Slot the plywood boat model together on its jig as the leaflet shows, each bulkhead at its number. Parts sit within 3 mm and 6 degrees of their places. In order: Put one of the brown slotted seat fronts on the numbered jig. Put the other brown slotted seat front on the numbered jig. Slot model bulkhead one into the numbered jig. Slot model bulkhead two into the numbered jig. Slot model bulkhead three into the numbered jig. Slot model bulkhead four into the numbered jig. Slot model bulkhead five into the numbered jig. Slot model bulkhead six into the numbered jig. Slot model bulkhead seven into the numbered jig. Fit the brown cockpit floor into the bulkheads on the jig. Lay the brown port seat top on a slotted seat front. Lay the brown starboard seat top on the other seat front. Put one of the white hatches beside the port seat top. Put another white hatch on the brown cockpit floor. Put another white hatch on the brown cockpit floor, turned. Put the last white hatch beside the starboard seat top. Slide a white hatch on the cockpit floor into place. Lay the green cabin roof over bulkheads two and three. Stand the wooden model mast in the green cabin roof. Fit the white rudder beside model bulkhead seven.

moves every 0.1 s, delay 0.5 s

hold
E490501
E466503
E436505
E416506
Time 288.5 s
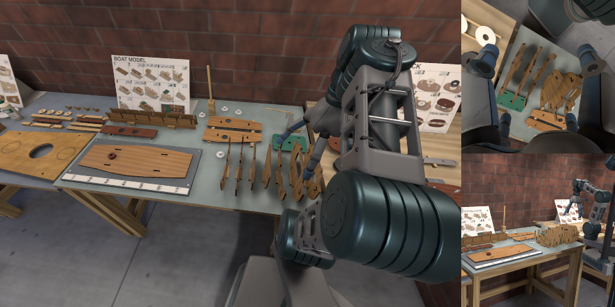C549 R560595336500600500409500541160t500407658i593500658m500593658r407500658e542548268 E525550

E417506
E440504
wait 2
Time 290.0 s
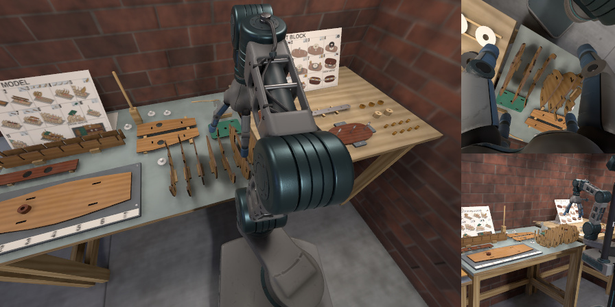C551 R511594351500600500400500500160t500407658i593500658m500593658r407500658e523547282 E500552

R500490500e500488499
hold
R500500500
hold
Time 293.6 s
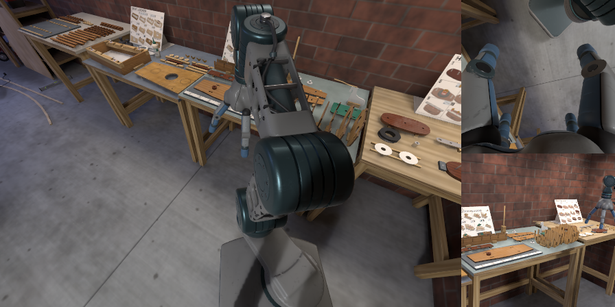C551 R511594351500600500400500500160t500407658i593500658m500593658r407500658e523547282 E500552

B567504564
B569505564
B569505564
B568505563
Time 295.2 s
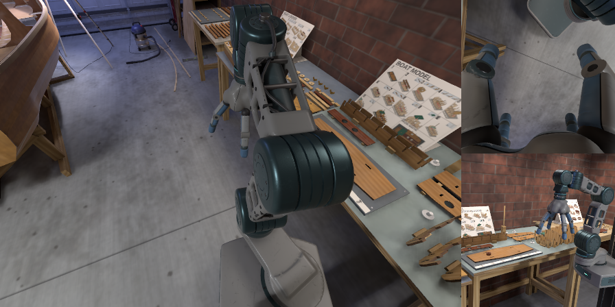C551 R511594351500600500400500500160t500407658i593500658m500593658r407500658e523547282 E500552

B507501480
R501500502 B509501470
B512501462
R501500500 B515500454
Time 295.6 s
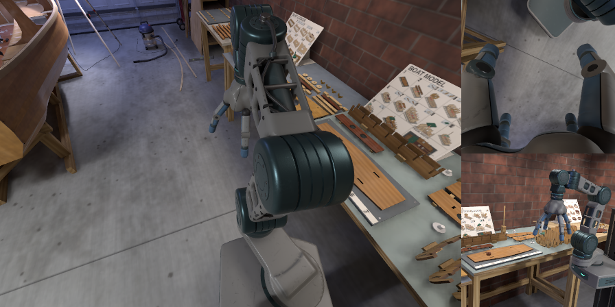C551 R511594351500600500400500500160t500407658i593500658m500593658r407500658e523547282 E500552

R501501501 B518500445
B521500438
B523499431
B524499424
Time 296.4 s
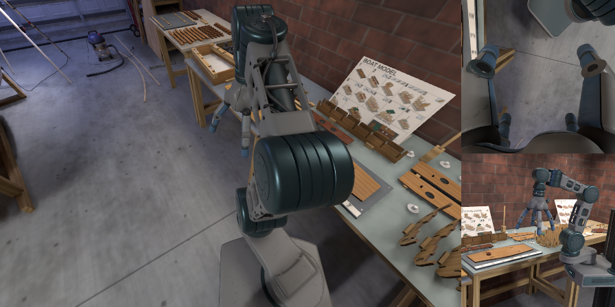C551 R511594351500600500400500500160t500407658i593500658m500593658r407500658e523547282 E500552

B529497410
B529497410
B529497413
B529497416
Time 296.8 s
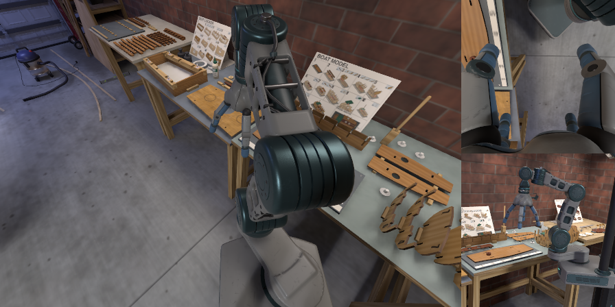C551 R512594351500600500400500500160t500407658i593500658m500593658r407500658e523547282 E500552

B528497418
B526497423
B525497428
B523497434
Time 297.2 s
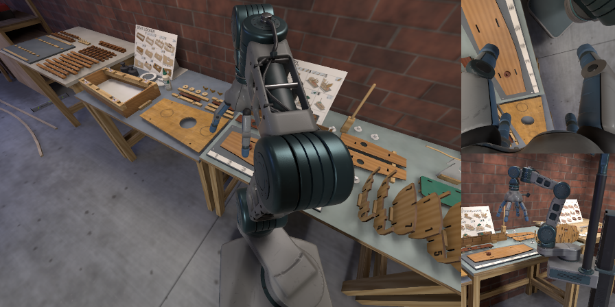C551 R512594351500600500400500500160t500407658i593500658m500593658r407500658e523547282 E500552

B521498440
B519498448
R499499499 B517498455
B514498461
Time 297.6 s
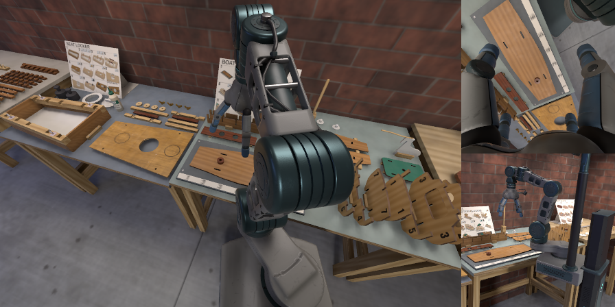C551 R512594351500600500400500500160t500407658i593500658m500593658r407500658e523547282 E500552

B511499469
B508499477
R500500499 B506499485
R499500499 B503499493
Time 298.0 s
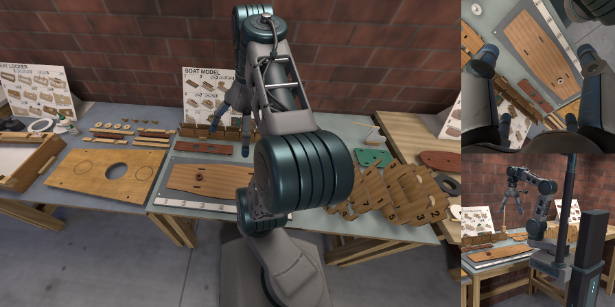C551 R511594351500600500400500500160t500407658i593500658m500593658r407500658e523547282 E500552

hold
hold
hold
hold
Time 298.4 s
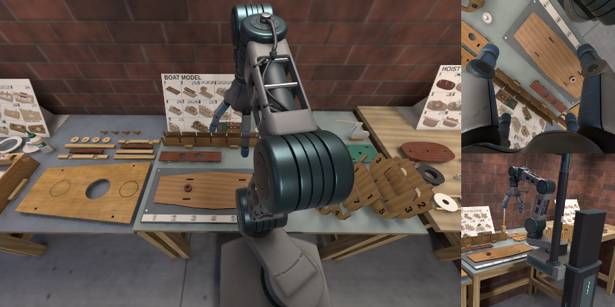C551 R511594351500600500400500500160t500407658i593500658m500593658r407500658e523547282 E500552

R495518512503502501500t500508500i492500500m500492500r508500500 B500500500
R489536524505505501500t500512500i488500500m500488500r512500500
R485543531504507501500t500511500m500489500r511500500e502497518
R482540533502509501500t500511499i490500499m500490499r510500499e498496527
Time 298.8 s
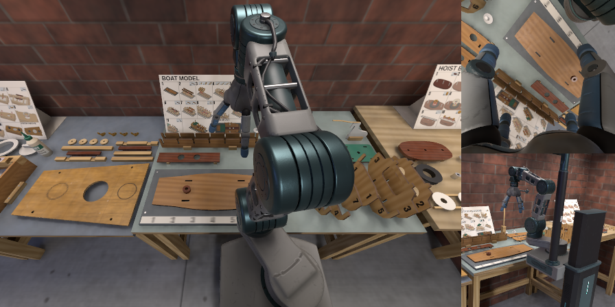C551 R511594351500600500400500500160t500407658i593500658m500593658r407500658e523547282 E500552

R479535535500513501500t500511500i489500500m500489500r511500500
R474533537498516500500t500511500i489500500m500489500r511500500
R472532537498517500500t500512500i488500500m500489500r511500500
R473532536499518500500t500512500i489500500m500489500r511500500
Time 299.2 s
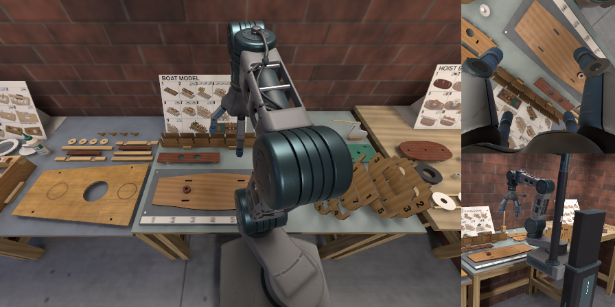C551 R507606359499600504400499505146t500418658i583500658m500583658r417500658e523547286 E500552

R473531534499519501500t500511500i489500500m500489500r511500500
R472532534500519501500t500512500i489500500m500489500r511500500
R473533533500519501500t500512500i489500500m500489500r511500500
R473534532500519500500t500512500i488500500m500489500r511500500
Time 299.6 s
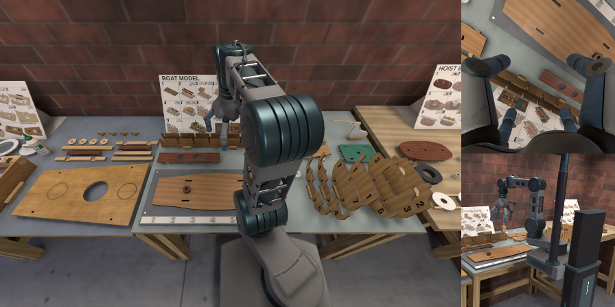C551 R497620374500600501403500526121t500431658i571500658m500571658r429500658e517546304 E500552

R472534531501518500500t500512500i488500500m500488500r512500500
R474533528501517501500t500512500i488500500m500488500r512500500
R483522518501512501500t500512500i488500500m500488500r512500500
R493510509t500513500i487500500m500487500r513500500
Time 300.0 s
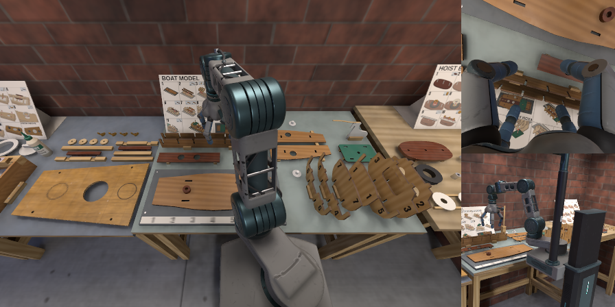C551 R486633387500600499414501551094t500446658i558500658m500559658r441500658e509552321 E500552

Rt500513500i487500500m500487500r513500500
Rt500513500i487500500m500487500r513500500
Rt500506500i487500500m500487500r513500500
Rt500503499i492500499
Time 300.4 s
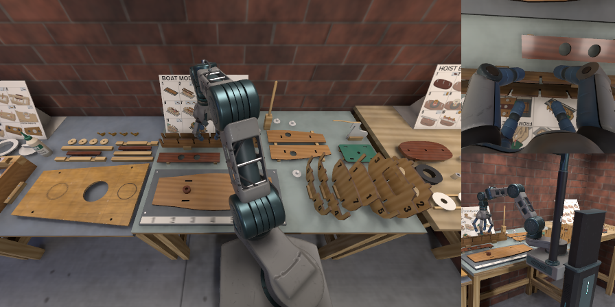C551 R476646398501600499428501569066t500461658i545500658m500545658r455500658e502562334 E500552

Rt500508497i489500496m500489496r511500496
Rt500502500i497500500m500496500r504500500
Rt500504498i492500497m500491496r509500496
Rt500498501i501500501m500501501r499500501
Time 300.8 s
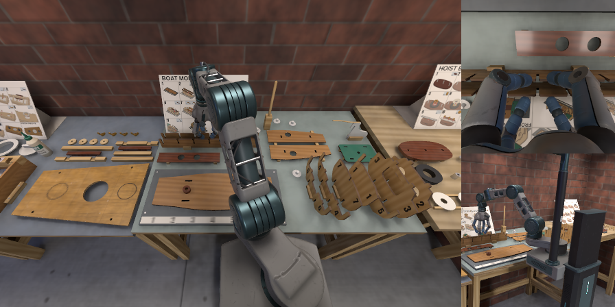C551 R476646399500600499429500570036t500475658i530500658m500530658r470500658e502562334 E500552

Rt500503499i496500498m500496498r504500498
Rt500498502i502500502m500503502r497500502
Rt500501499i497500499m500497499r503500499
Rt500497501i502500502m500503502r497500502
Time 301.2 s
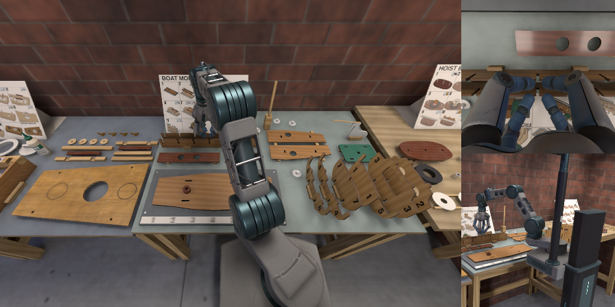C551 R476646399500600500429500570024t500479657i522500656m500522657r478500657e502562334 E500552

Ri502500501m500502501r498500501
R500505500
R501519499
R501531499
R500532500501501500500
R500525500
R500514500
R500506500
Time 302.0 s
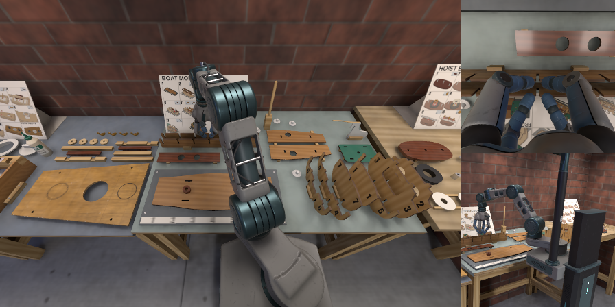C551 R476648399500600500429500570026t500477657i522500657m500522657r478500657e501563335 E500552

R500502500
hold
hold
Rt500504500i496500500m500496500r504500500
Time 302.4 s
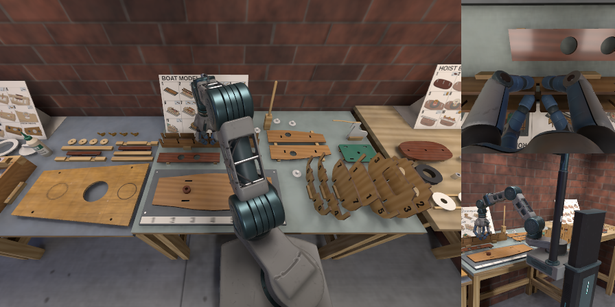C551 R476660399500600500429500571026t500477657i522500657m500522657r478500657e500565338 E500552

hold
Rt500505500i495500500m500495500r504500500
Rt500505500i495500500m500495500r505500500
Rt500505500i495500500m500495500
Rt500505500i495500500m500495500r505500500
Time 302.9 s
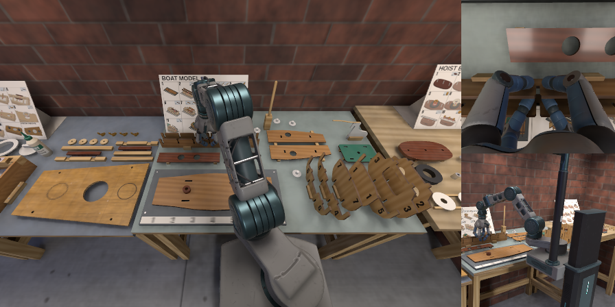C551 R476661399500600500429500571025t500478657i522500657m500522657r478500657e500565338 E500552

Rt500501499i498500499m500498499r502500499
Rt500506497i491500495m500490495r510500495
Rt500511494i483500490m500483490r517500490
Rt500513493i480500488m500479488r520500488
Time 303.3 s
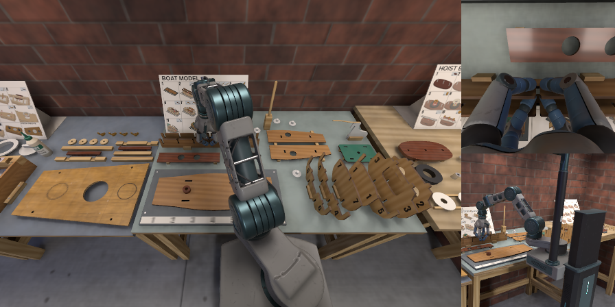C551 R476661399500600500429500571014t500484658i516500658m500516658r483500657e500565338 E500552

R500494500t500512493
R500481500m500481489
R502473495499500500500
R505477484498500500500
R508486472496500499500
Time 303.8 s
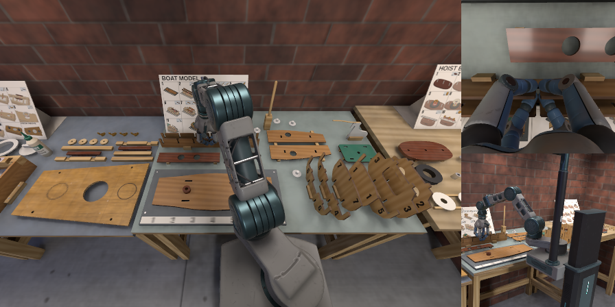C551 R476661399500600500429500571009t500486657i514500656m500514657r486500656e500565338 E500552

R510491462494500499500
R510493456493500499500
R511494453493500499500e503485472
R510494452493500499500
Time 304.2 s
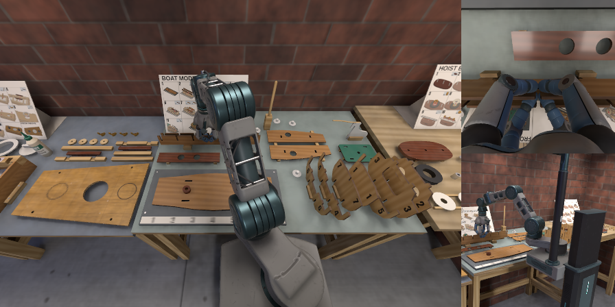C551 R477652396500600499429500571008t500487656i514500656m500514657r486500656e502561334 E500552

R507494450493500499500
R507495451493500500500
R506496451492500500500
R504498450492500500500
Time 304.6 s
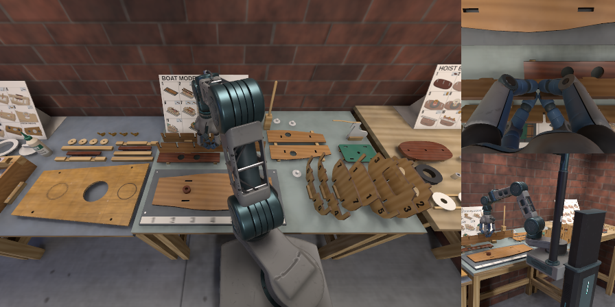C551 R481649378501600491429507570008t500487656i514500656m500514657r486500656e504554323 E500552

R503499450493500501500
R502501451494500501500
R501503455494501500500
R499508462494501500500
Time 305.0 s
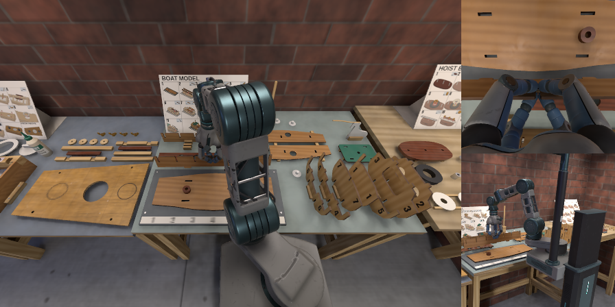C551 R484647358501598482429514569008t500487656i514500656m500514657r486500656e507549310 E500552

R499515475
R500518487
R500513495
R500506499
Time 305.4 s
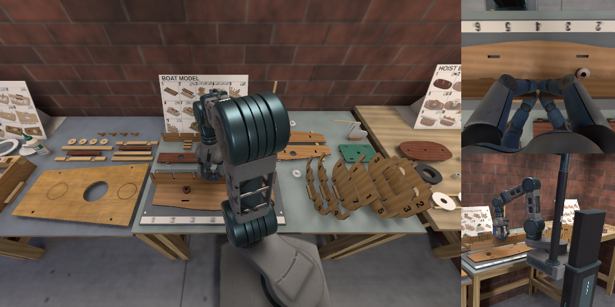C551 R485648337500597474429518568008t500487656i514500656m500514657r486500656e509547298 E500552

hold
hold
hold
R501502499
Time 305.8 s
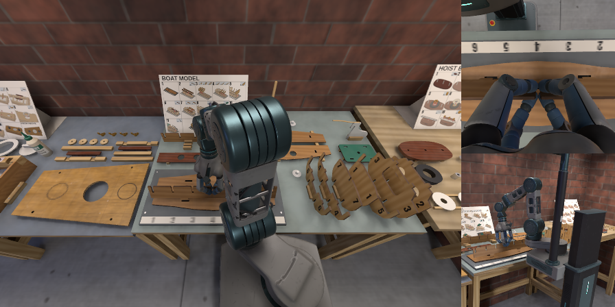C551 R485654330500596471430521568008t500487656i514500656m500514657r486500656e508547298 E500552

R501504499500500501500
R501504500
R501503501
R500502500503500500500
R500500499507500500500
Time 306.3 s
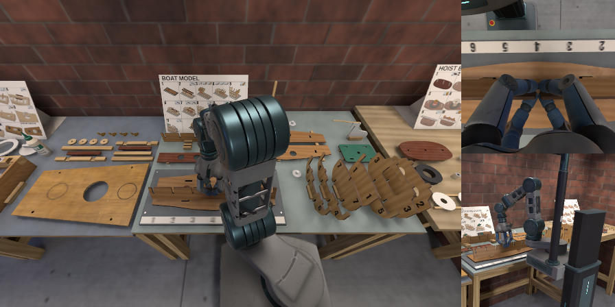C551 R485655330500596471430521568008t500487656i514500656m500514657r486500656e508547298 E500552

R500499495512500500500
R500499492516500500500e501498454
R500501490517500500500e494500450
R499502490515500500500e485500452
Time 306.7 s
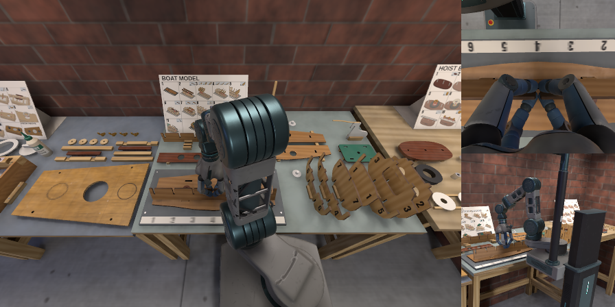C551 R485656330499596472430519568008t500487656i514500656m500514657r486500656e508547298 E500552

R500503493510500499500e485501468
R500503496e491501487
Re496500498
hold
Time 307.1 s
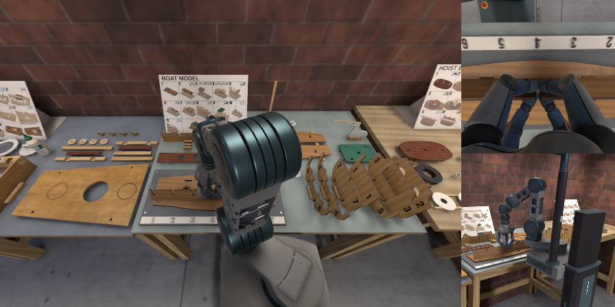C551 R485657328499600492430505571008t500487656i514500656m500514657r486500656e508546282 E500552

Rt500510495i482500490m500481488r518500490
hold
hold
R501501500t500506496i489500494m500488493r511500494
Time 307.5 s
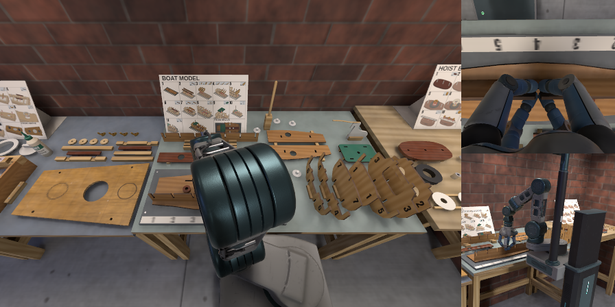C551 R485658326499600501430499571008t500487656i514500656m500514657r486500656e504546274 E500552

Rt500501499i498500499m500498499r502500499
Rt500498500i502500500m500502500r498500500
Rt500496500i504500500m500504500r496500500
Rt500494500i506500500m500506500r494500500
Rt500493500i507500500m500507500r493500500
Rt500495501i506500501r495500501
Ri503500501m500503501
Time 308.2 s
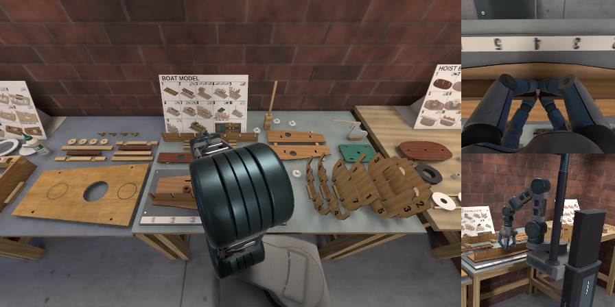C551 R485658326499600501429499571011t500485656i515500657m500515657r485500657e504546274 E500552

R500493500
R500479500e500501483
R499470505e498500482
R497474518e496500502
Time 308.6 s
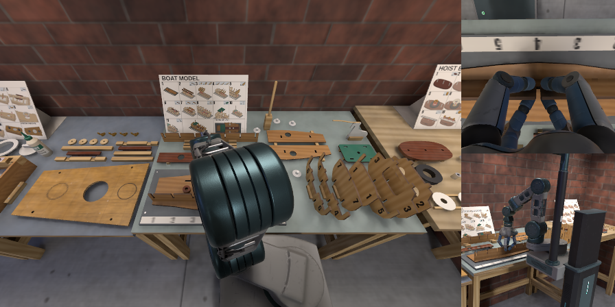C551 R485658326499600501430499571024t500478656i522500657m500522657r478500657e504546274 E500552

R495482534499500500500
R494489545
R494492548499500500500
R494495549
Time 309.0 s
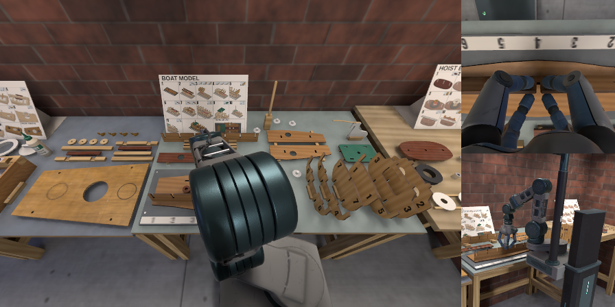C551 R485651327499600501430499571027t500477657i523500657m500523658r477500657e504546269 E500552

R494497550500500500500
R494499551500500500500
R494500551
R495501551
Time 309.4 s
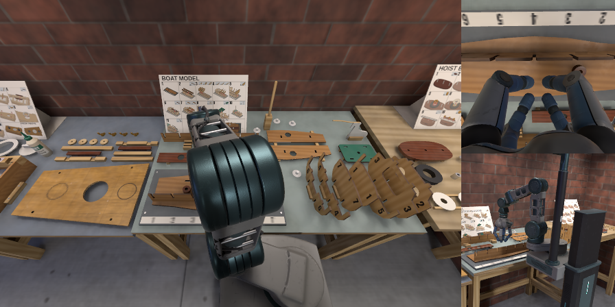C551 R482645343500600499430500571027t500477657i523500657m500523658r477500657e502546283 E500552

R495501551
R495501551501499500500
R496501551
R496502551e497525542
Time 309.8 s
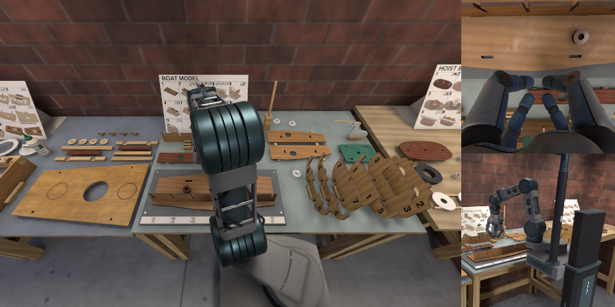C551 R480644364500600498430502571027t500477657i523500657m500523658r477500657e500550303 E500552

R496503551e498528541
R496505550e500531542
R498505544502500501500e502527535
R499503526
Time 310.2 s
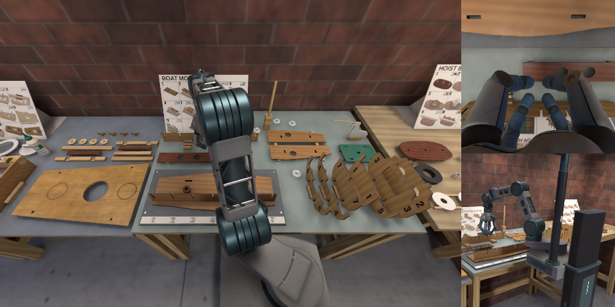C551 R478645386501600498429502570027t500477657i523500657m500523658r477500657e498557321 E500552

R499500510
hold
hold
hold
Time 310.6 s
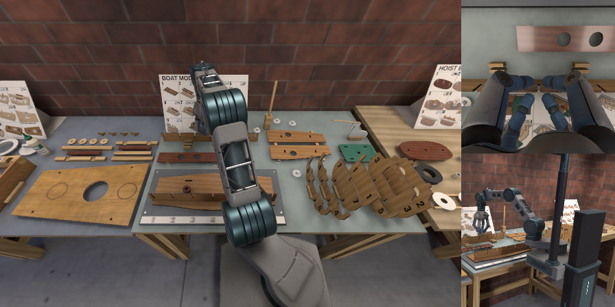C551 R476646406501600498429502570027t500477657i523500657m500523658r477500657e498570339 E500552

hold
R500515500
R500529500
R500533500
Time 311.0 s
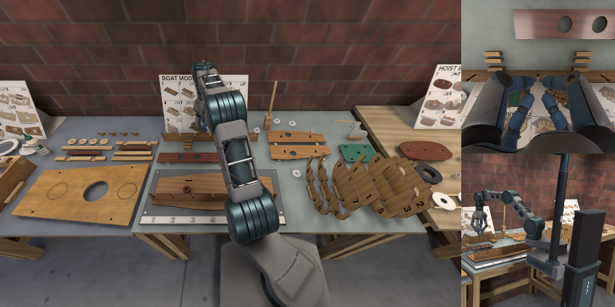C551 R476646409500600500429500570027t500477657i523500657m500523658r477500657e498571341 E500552

R500527499
R500517499
R500509500
hold
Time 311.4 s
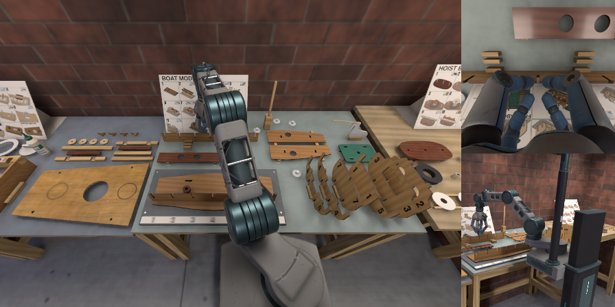C551 R476652409500600500429500570027t500477657i523500657m500523658r477500657e497573342 E500552

hold
hold
hold
Rt500504500i495500500m500495500r505500500
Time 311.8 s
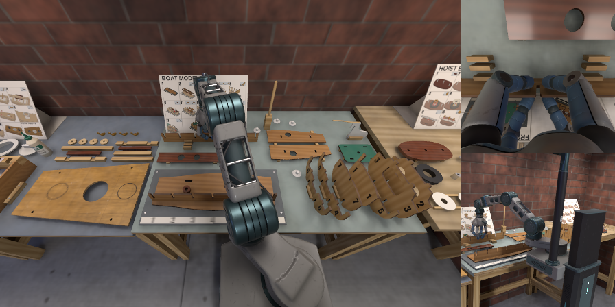C551 R476660409500600500429500570027t500477657i523500657m500523658r477500657e497575343 E500552

hold
Rt500504500i495500500m500495500r505500500
Rt500504500i495500500m500494500r505500500
Rt500504500i495500500m500495500r505500500
Rt500504500i495500500m500494500r505500500
Rt500500499i498500499m500498499r501500499
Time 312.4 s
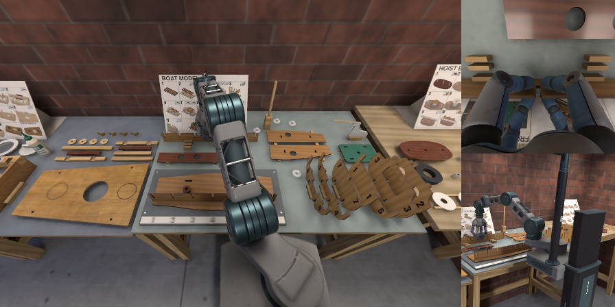C551 R476661409500600500429500570021t500480657i520500658m500520658r480500657e497575343 E500552

Rt500505497i491500495m500491495r509500495
Rt500510495i483500490m500483490r516500491
Rt500513493i479500487m500479487r521500488
R500497500r519500489
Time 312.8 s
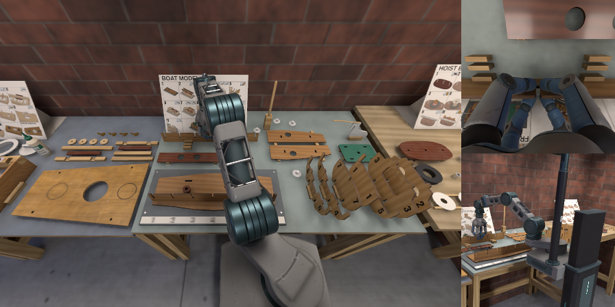C551 R476660409500600500429500570012t500484658i516500658m500515659r484500658e497575343 E500552

R500485500t500511494
R500474497
R502474485498500500500
R505481471495499500500
R506487458493499500500
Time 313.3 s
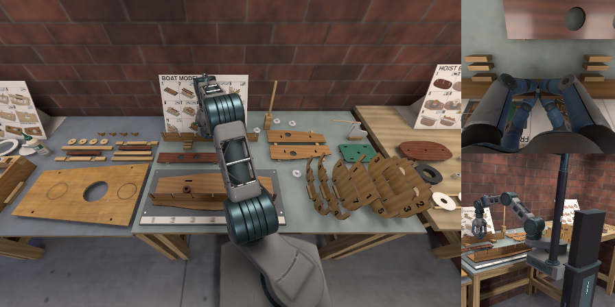C551 R476661409500600500429500570009t500486656i514500657m500513657r487500657e497575343 E500552

R508491450491500500500e503479472
R508493446490500500500e502481470
R509495445490500500500
R510497444490500500500
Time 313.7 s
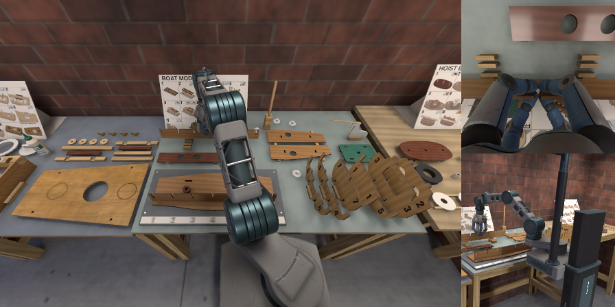C551 R476652405500600498429501570008t500486656i514500657m500513657r487500657e498568338 E500552

R510499444490500499500
R509501446491500499500
R508503452492500500500
R507511464493500500500
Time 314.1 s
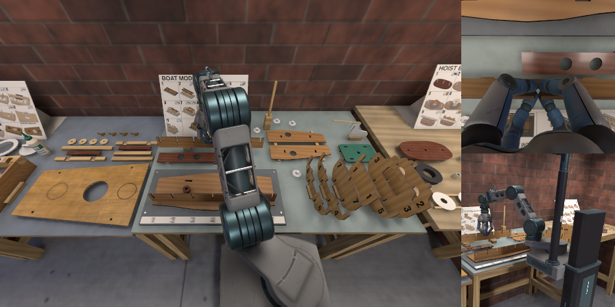C551 R479648384500599487428509569008t500486656i514500657m500513657r487500657e500560325 E500552

R505518478
R502516490
R500508497499500500500
hold
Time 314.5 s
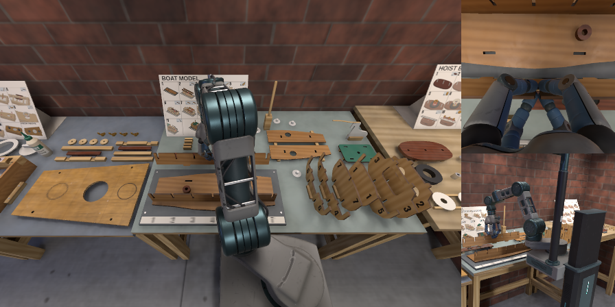C551 R483648361500597475429518568008t500486656i514500657m500513657r487500657e501553314 E500552

hold
hold
hold
R500502499
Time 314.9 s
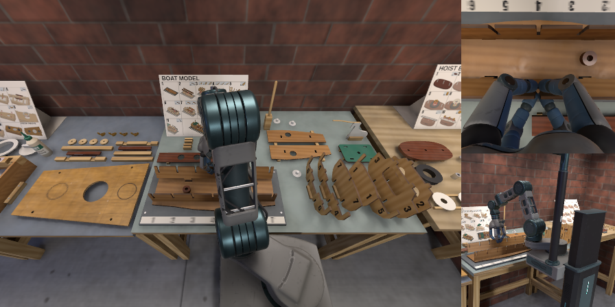C551 R485654352500596470429521567008t500486656i514500657m500513657r487500657e501553313 E500552

R500505499501500499500
R500505499
R500504500501500499500
R500502500504500500500
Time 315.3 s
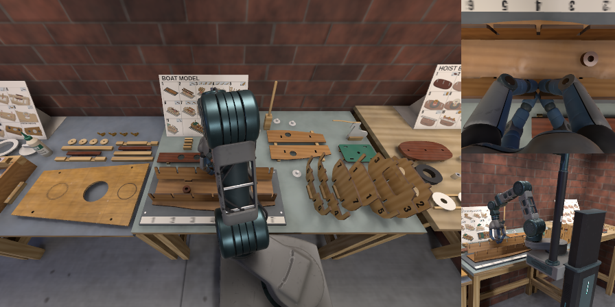C551 R485654353500595470429521567008t500486656i514500657m500513657r487500657e501553313 E500552

R500500499507500500500
R500498495512500500500
R500499492516500500500
R500501490517500500500
